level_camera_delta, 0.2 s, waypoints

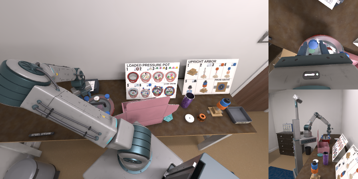R -328 665 470, -1 100 0, 78 1 62, 43. Base. Head -47 50. Camera 821, 1 77 64, 100 -1 0

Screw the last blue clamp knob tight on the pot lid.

R501503502501467500500 B500500500
